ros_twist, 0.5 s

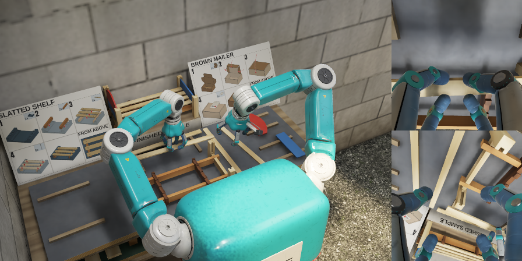R 358 -134 252, 35 -1 -94, 34 93 12, 75, tips 0 -44 123, 44 0 123, 0 44 123, -44 0 123. L 492 42 151, -1 1 -100, 70 -72 -1, 25, tips 0 19 121, 21 0 122, 0 -20 122, -20 0 122. Base. Camera -638 501 1293, 68 -33 -66, -45 -89 -2

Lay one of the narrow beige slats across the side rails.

right_twist: {linear: {x: -0.056, y: 0.165, z: 0.001}, angular: {x: -0.37, y: 0.08, z: 0.84}}
right_gripper: {position: 0.075}
right_thumb: {thumb_x: 0.000, thumb_y: 0.000, thumb_z: 0.000}
right_index: {index_x: 0.000, index_y: 0.000, index_z: 0.000}
right_middle: {middle_x: 0.000, middle_y: 0.000, middle_z: 0.000}
right_ring: {ring_x: 0.000, ring_y: 0.000, ring_z: 0.000}
left_twist: {linear: {x: -0.101, y: 0.001, z: -0.036}, angular: {x: 0.00, y: 0.01, z: -0.02}}
left_gripper: {position: 0.011}
left_thumb: {thumb_x: 0.000, thumb_y: 0.000, thumb_z: 0.000}
left_index: {index_x: 0.000, index_y: 0.000, index_z: 0.000}
left_middle: {middle_x: 0.000, middle_y: 0.000, middle_z: 0.000}
left_ring: {ring_x: 0.000, ring_y: 0.000, ring_z: 0.000}
cmd_vel: {linear: {x: 0.000, y: 0.000}, angular: {z: 0.000}}
